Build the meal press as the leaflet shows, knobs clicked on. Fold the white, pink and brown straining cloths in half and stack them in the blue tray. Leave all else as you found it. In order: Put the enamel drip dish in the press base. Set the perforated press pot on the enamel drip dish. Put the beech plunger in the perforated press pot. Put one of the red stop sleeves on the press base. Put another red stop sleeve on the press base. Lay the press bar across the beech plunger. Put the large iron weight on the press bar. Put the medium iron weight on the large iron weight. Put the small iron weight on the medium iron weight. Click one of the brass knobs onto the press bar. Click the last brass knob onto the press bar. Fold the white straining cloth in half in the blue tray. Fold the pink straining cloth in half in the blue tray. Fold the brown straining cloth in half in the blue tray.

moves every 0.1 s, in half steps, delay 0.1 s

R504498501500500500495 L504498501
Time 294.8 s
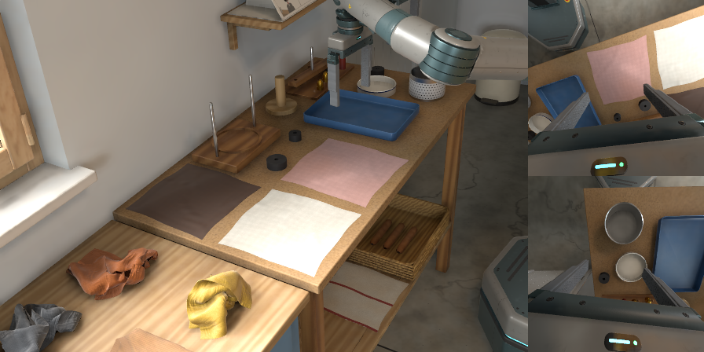C533 R596706764500600500434500425128e677656784 L541695641500600500434500425128e587641570

R501502498499496502500
R500506494501492504489
R495514488502484509500
R490520483503476511487 L502496499
R487528480504470514500
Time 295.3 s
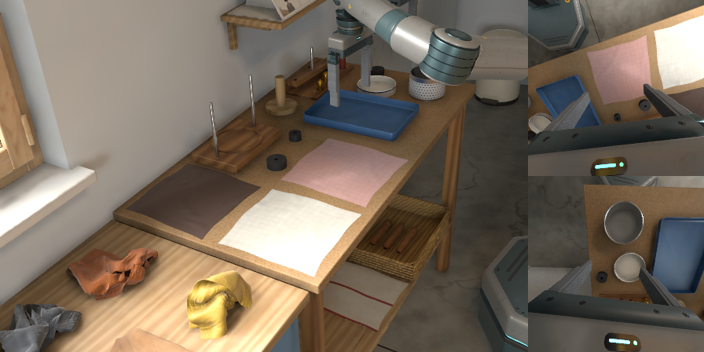C533 R595708763498600500438499422100e678656785 L541696641500600500434500425128e586641570

R483532472503464518487
R482536470505460520500
R480538469505458520487
R480538469505458520500
R480538469505458520487
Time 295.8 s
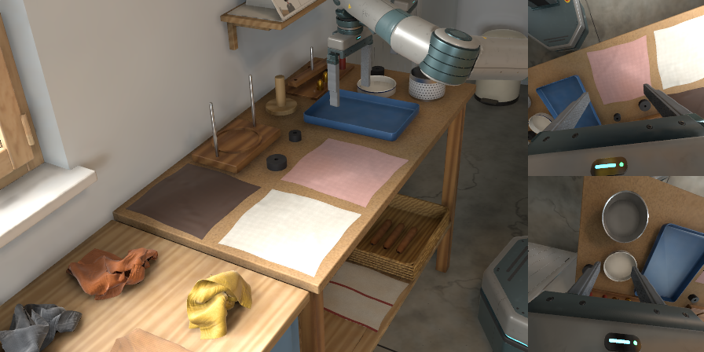C533 R591715757486599502460496408073e679661787 L541695641500600500434500425128e587641570

R480536467505458520500
R480538467504458522487 L504498501
R480536467504458522500
R480538467504458522487
R480540467505458520500
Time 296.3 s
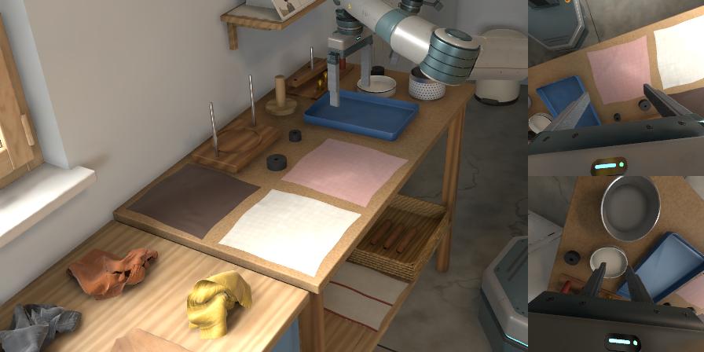C533 R587723751472596499488495401035e681668789 L541695641500600500434500425128e586641570

R479546465505458520489
R477556464505460520500
R474570466503462520500
R475578472502470515500
R476580481501480511500
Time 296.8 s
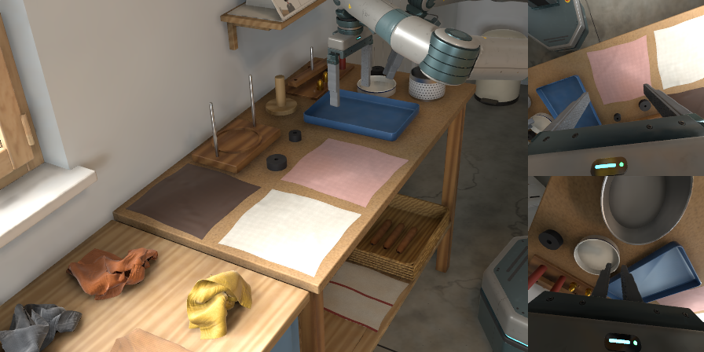C533 R582733745461592493516499401023e683677791 L541695641500600500434500425128e586641570

R481570486
R488558492501494502500
R493540496
hold
hold
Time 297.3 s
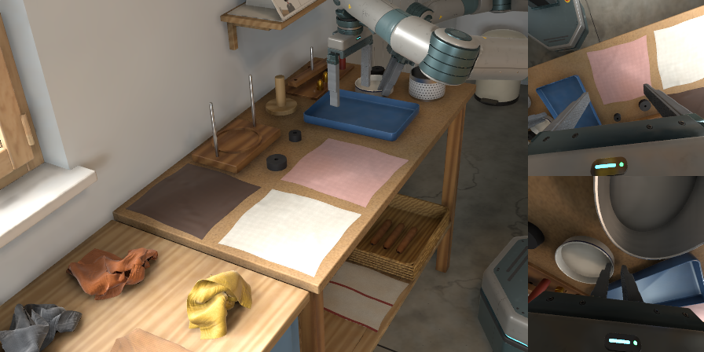C533 R578746743459591491523500403023e682685789 L541695641500600500434500425128e586641570

hold
hold
hold
R503498497498500499477
hold
hold
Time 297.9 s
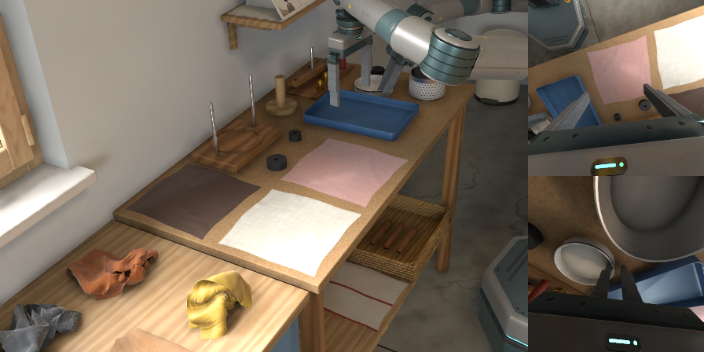C533 R578747743459591491523500403007e682686788 L541695641500600500434500425128e586641570

hold
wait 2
R504496499
R504488499
R504478501
R502462501
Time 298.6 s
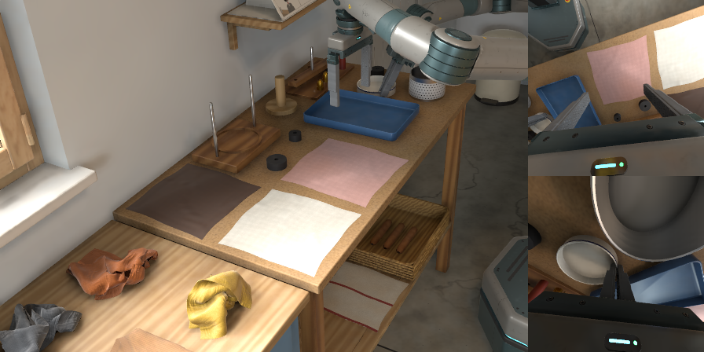C533 R578746742459591490523499403005e682686788 L541696641500600500434500425128e586641570

R502448501
R502438501
R504434499
R504438501502500501500
R502442501
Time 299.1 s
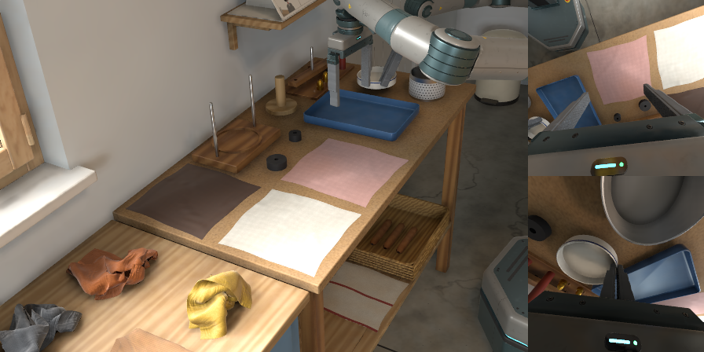C533 R578737743459591490523499403005e681681789 L541695641500600500434500425128e587641570

R502454501
R502464501
hold
hold
hold
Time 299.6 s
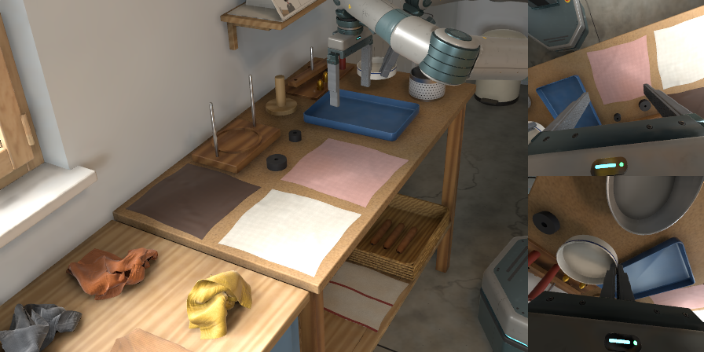C533 R578729743459591490523500403005e681676789 L541695641500600500434500425128e586641570

hold
hold
hold
R504494499
R506494500
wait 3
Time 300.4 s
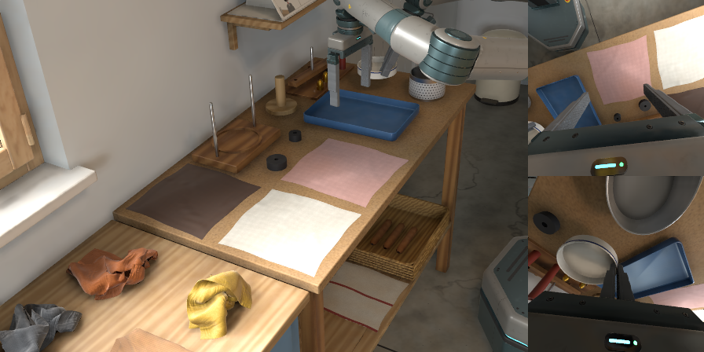C533 R578729742459591490523500403005e681676789 L541695641500600500434500425128e586641570

hold
B501504501
B502512503
B504522505
B506531506
B507538508
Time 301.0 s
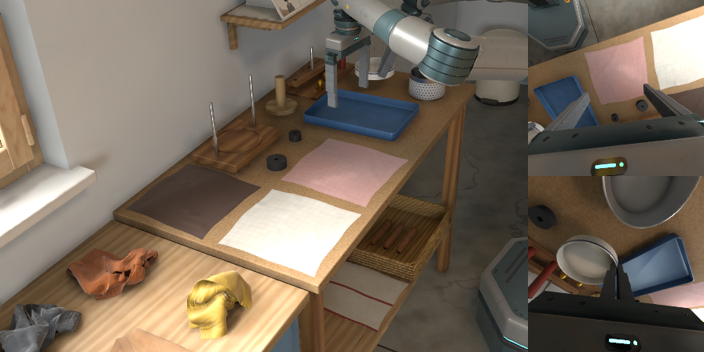C533 R575729739459591490523500403005e676676786 L539695638500600500435500424128e584641566

B508545510
B509552512
B511557513
B511561514
B512565514
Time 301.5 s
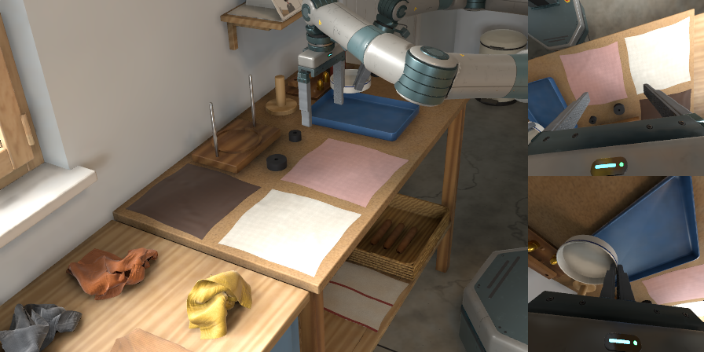C533 R552729717460591488527500404005e652675768 L519695614500600500438500422128e567641545

B512567515
B512568515
B512567515
B512566514
B511563514
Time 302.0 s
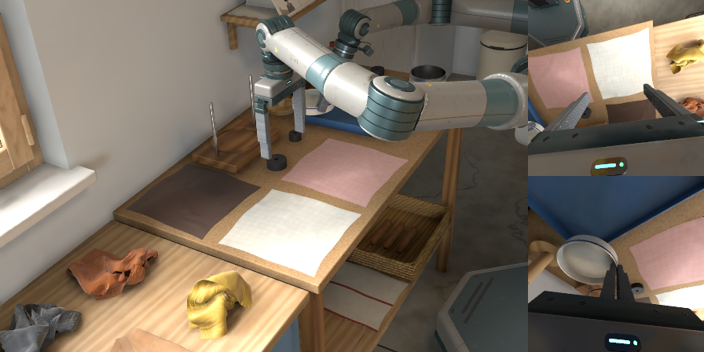C533 R521729684460591486532500405005e618675741 L494696580500600500442500418128e546641513

B510559514
B510554513
B509548511
B508541509
B506533507
